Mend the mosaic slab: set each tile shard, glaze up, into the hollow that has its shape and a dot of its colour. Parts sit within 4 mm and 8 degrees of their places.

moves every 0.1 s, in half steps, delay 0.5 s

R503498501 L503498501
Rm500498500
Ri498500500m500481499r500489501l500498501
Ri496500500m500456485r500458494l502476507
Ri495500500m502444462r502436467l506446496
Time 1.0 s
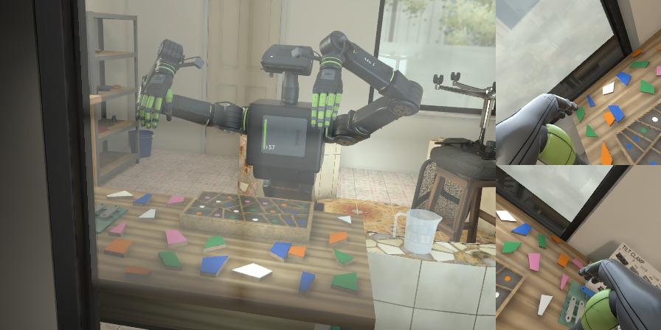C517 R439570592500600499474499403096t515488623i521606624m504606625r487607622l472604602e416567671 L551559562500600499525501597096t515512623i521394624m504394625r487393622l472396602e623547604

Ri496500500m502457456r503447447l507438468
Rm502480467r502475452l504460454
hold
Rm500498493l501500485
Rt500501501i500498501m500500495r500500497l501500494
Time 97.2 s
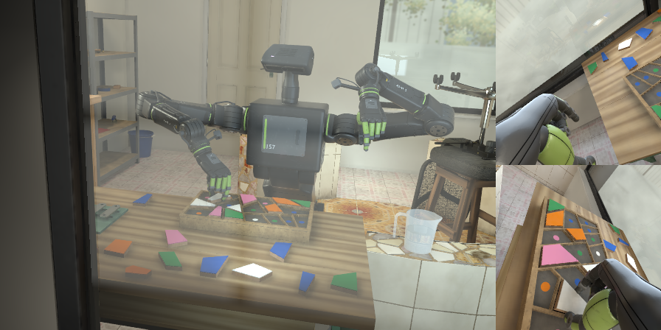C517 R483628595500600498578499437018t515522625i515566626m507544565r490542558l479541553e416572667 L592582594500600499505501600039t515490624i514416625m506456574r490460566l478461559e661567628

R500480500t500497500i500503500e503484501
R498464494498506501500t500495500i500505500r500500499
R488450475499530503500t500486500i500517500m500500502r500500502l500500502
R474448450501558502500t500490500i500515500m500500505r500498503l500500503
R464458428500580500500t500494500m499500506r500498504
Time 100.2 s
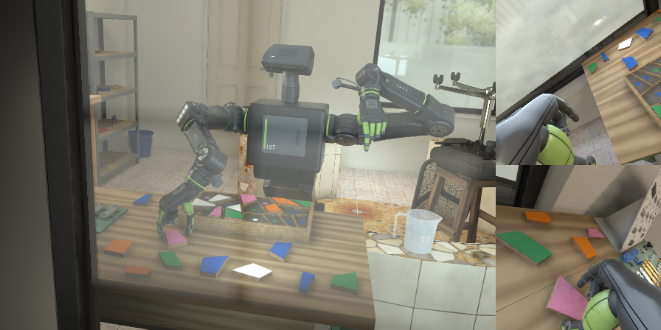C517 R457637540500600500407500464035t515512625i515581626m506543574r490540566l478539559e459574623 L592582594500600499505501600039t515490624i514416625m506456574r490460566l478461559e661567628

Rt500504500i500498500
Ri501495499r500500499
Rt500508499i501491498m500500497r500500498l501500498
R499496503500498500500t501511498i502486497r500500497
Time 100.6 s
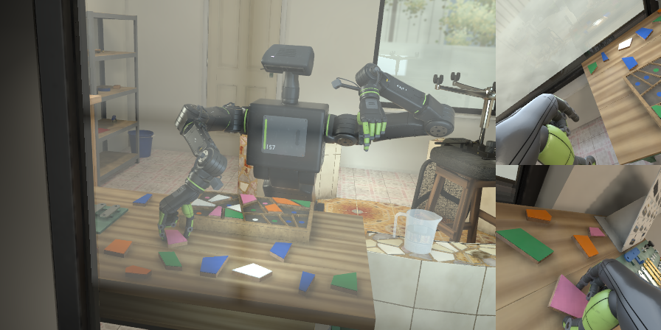C517 R457638541500600500407500464028t515516625i515576626m506543574r490540566l478539559e458575623 L592582594500600499505501600039t515490624i514416625m506456574r490460566l478461559e661567628

R500480504t501512498m500500497r500500497l501501497
R500458506500496500500t501513498m500500497r500500497
R502426516500484500500m500500497r500500497l501500498
R505404528499470498500m500500497r500500497l500500498
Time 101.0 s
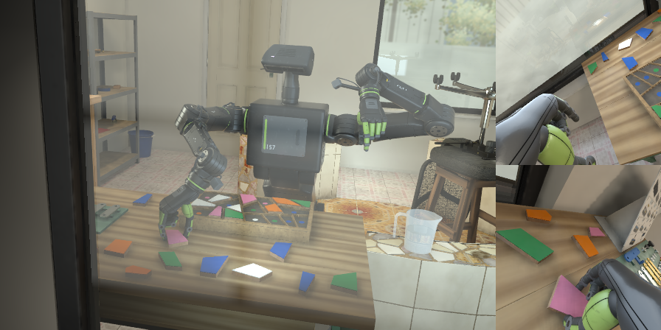C517 R457638541500600500407500464026t515518625i515574626m506543574r490540566l478539559e458575623 L592582594500600499505501600039t515490624i514416625m506456574r490460566l478461559e661567628

R510394548499448498500m500500497r500500497l500500498e428428564
R516402564500430500500e417434584
R518418574500420500500m500500497r500501497l500501498e412454594
R520436578501414497500e415482595
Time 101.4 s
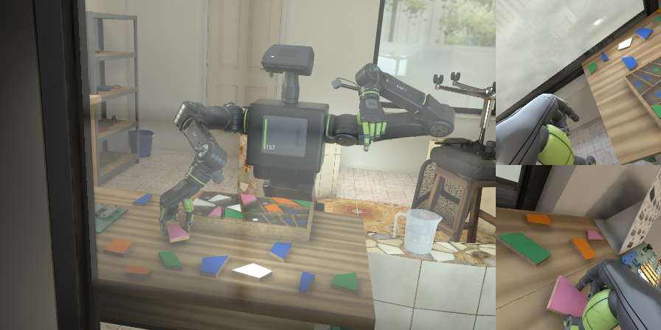C517 R457633541500600500408500461025t515518625i516572626m506544570r490540562l479540556e457573624 L592582594500600499505501600039t515490624i514416625m506456574r490460566l478461559e661567628

R522452579501412497500m500500497l500501498e420502593
R522464579499412498500e432516584
R521474577500410500500m500501498r500501499l500501499e442524578
R520484578502410499500e451534568
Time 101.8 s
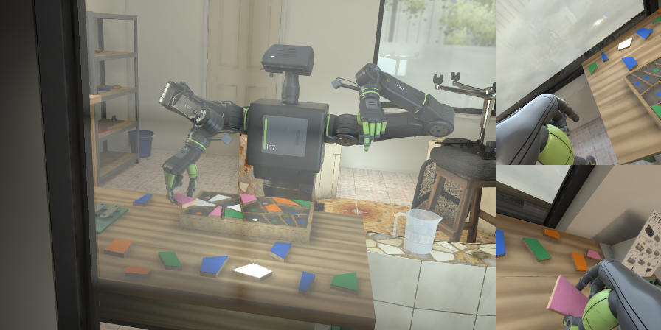C517 R460611552499600499432499427024t515518625i516572626m506544567r490540560l479540554e443559637 L592582594500600499505501600039t515490624i514416625m506456574r490460566l478461559e661567628

R522496579502410499500e460540556
R522506579501410497500i500487498r499501499e469540546
R522516579501412497500
R521530577501412497500
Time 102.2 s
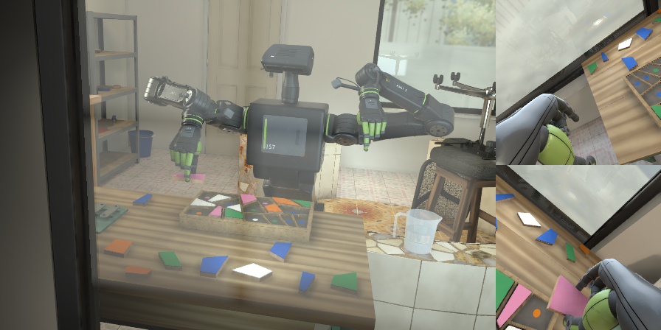C517 R464602569500600498490498401025t515518625i516572626m506544564r490540557l478541552e426558656 L592582594500600499505501600039t515490624i514416625m506456574r490460566l478461559e661567628

R520552574502416499500
R518572568502424499500
R513578551502444499500e492534507
R510574531501466497500e495526504
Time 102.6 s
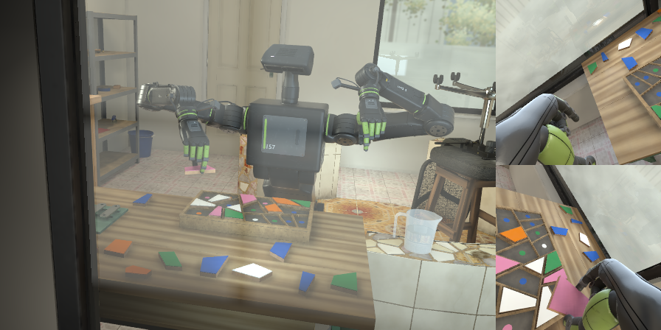C517 R468602586499600498553499415025t515518625i515572626m506545563r490542556l478542551e417565669 L592582594500600499505501600039t515490624i514416625m506456574r490460566l478461559e661567628

R506556515502484499500
R500538506
R499518503500500500500
hold
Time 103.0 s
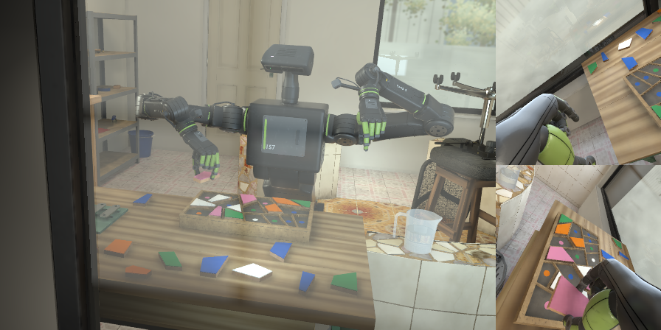C517 R472614600500600498591500458025t515518625i514572626m506545563r490542556l478542551e414575673 L592582594500600499505501600039t515490624i514416625m506456574r490460566l478461559e661567628

hold
hold
hold
hold
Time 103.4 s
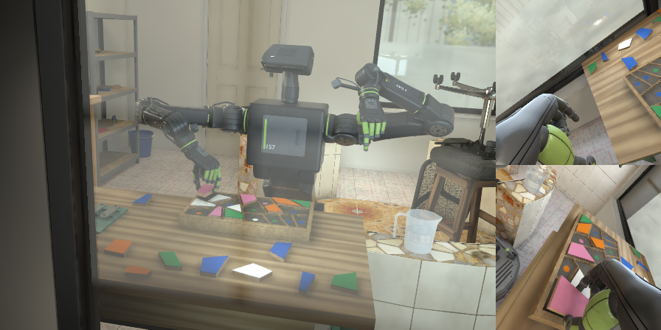C517 R473625603500600498595500468025t515518625i514572626m506545563r490542556l478542551e413579674 L592582594500600499505501600039t515490624i514416625m506456574r490460566l478461559e661567628

R502496499
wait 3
R501502502500498500500t500510498i502490498r500501499
R503506501498496501500t500508499i502492499r500501500
R503506501t500506499i502494499m500500501r500501501l501499501
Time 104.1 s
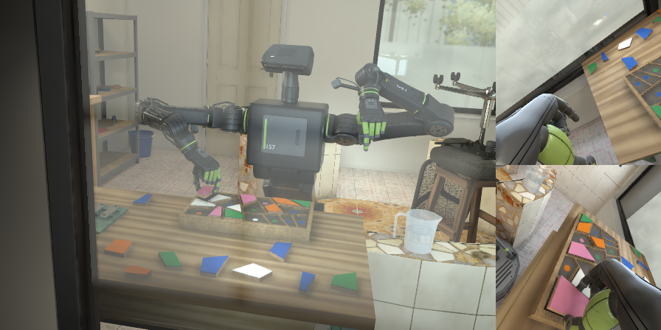C517 R473626603500600498595499468025t515518625i514572626m506545563r490542556l478542551e413580674 L592582594500600499505501600039t515490624i514416625m506456574r490460566l478461559e661567628

R501504502t499505499i501495499m500500503r500500502l501499502
Rm500500504r500499503
Rt500504499i500496499m500499504r500499503l500499502
Rm500499503r500499503l500499502
Rt501504500m500499503l500499502
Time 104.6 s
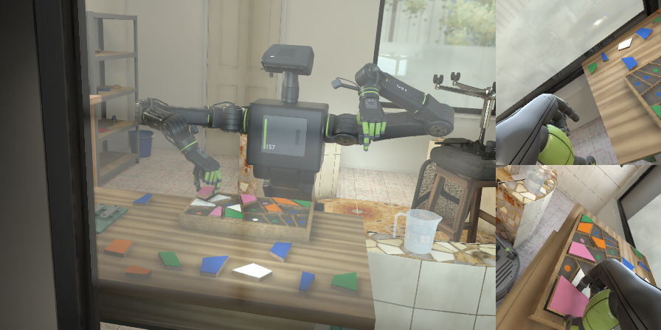C517 R474626603500600498595499469025t515518625i515572626m506545563r490542556l478542551e413580673 L592582594500600499505501600039t515490624i514416625m506456574r490460566l478461559e661567628

Rr500499502l501500502
R500498500502504499500i500497500m500500502r500500502l501500502
R500498500502508499500t500504500
R501498502500508500500r500500501
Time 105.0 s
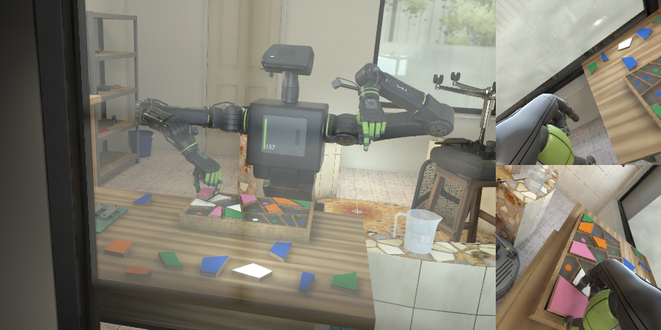C517 R474627603500600498595499469026t514517624i515573626m506544567r490542559l479541553e413580673 L592582594500600499505501600039t515490624i514416625m506456574r490460566l478461559e661567628

R501498502m500500501
hold
Rr500500501
Rt500502500i500497500
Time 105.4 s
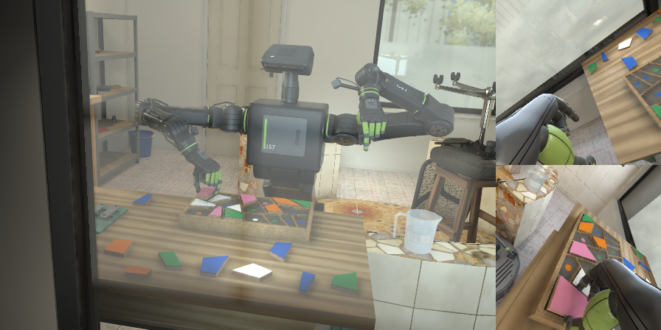C517 R474627603500600498595499468026t515517625i515573626m506543569r490541562l479540556e413580673 L592582594500600499505501600039t515490624i514416625m506456574r490460566l478461559e661567628

Rt500501500i500499500r500500501
Rt500499500i500501500r500500499
Rt500497500i500503500r500500499
R501494502t500496500i500504500
R501482502t500499500i500505500r500500501
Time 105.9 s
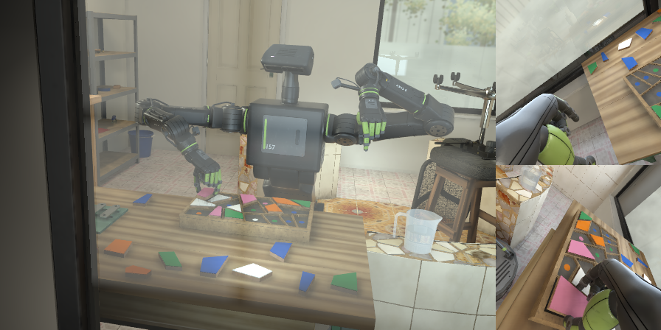C517 R474627603500600498594499465026t515517625i515573626m506543571r490541563l479540557e413580674 L592582594500600499505501600039t515490624i514416625m506456574r490460566l478461559e661567628

R496468501500508500500i500505500
R478464504500536500500i500502500m500500502l500500501
R458470508500568500500i500499500r500500502l500500502
R444480511500592500500t500501500m500500503
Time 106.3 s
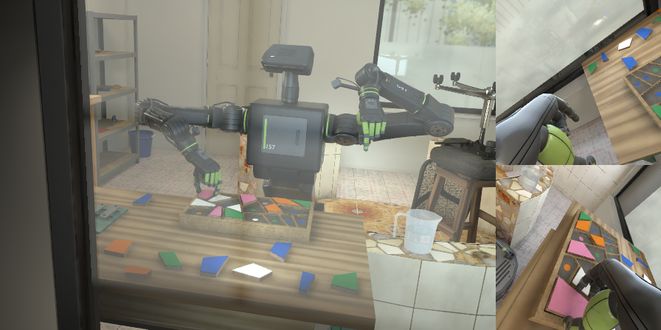C517 R474627603500600498594499465027t515516625i515574626m506543571r490541563l479540557e413580674 L592582594500600499505501600039t515490624i514416625m506456574r490460566l478461559e661567628

R439488513499600498500i500498499e494494573
R440492510499600498500r500499501l500499501e497496559
R445496508499596498500
R447502508502592499500
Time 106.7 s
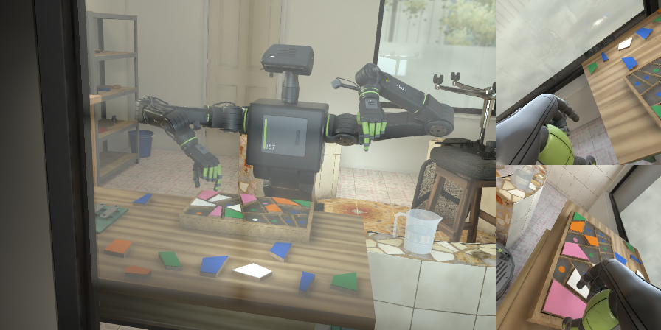C517 R472622603500600498589499455031t515515625i515580626m506543571r490541564l479540557e412579677 L592582594500600499505501600039t515490624i514416625m506456574r490460566l478461559e661567628

R446504506502592499500
R445506506501592502500
R445510508501592502500
R447512508500592500500
